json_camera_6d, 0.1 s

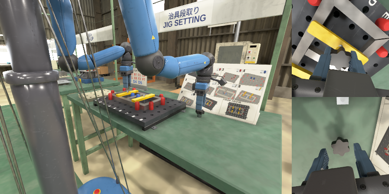R 280 44 701, 1 96 29, 56 -24 79, 54. L -120 -77 885, 0 96 28, 30 -27 91, 37. Base. Camera 306, 0 -96 -29
{"right": {"position": [0.280, 0.044, 0.701], "rotation": [-0.828, -0.154, 0.540, 0.561, -0.241, 0.792], "gripper": 0.054}, "left": {"position": [-0.120, -0.077, 0.885], "rotation": [-0.953, -0.089, 0.290, 0.304, -0.270, 0.914], "gripper": 0.037}, "base": [0.000, 0.000, 0.000]}

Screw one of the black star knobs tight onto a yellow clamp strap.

{"right": {"position": [0.280, 0.044, 0.701], "rotation": [-0.827, -0.154, 0.541, 0.562, -0.241, 0.791], "gripper": 0.054}, "left": {"position": [-0.121, -0.075, 0.885], "rotation": [-0.953, -0.089, 0.290, 0.304, -0.270, 0.914], "gripper": 0.027}, "base": [0.000, 0.000, 0.000]}
